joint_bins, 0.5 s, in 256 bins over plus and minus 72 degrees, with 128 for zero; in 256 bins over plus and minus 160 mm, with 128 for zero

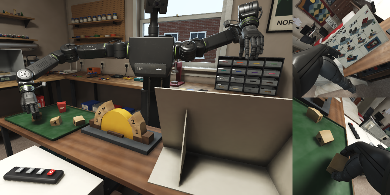R joints 85 71 -114 62 144 -54 -82, 496 -487 44, -4 3 -100, 65 76 0, 40, tips 13 12 104, 20 65 106, 5 65 105, -8 33 52, -18 33 47. L joints 47 117 -30 121 106 -62 17, 376 426 343, 0 0 -100, -100 0 0, 81, tips 13 10 103, 18 -89 104, 3 -90 105, -11 -90 102, -24 -88 86. Torso joints 703. Base. Camera 1098 223 353, -93 -23 -27, -25 97 2

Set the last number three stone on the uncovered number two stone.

139 131 133 159 106 127 132 80 128 128 128 128 128 128 128 128 128 128 128 126 128 128 126 128 128 128 128 128 128 128 255 128 128 128 128 128 128 128 128 128 128 128 128 128 128 128 128 128 128 128
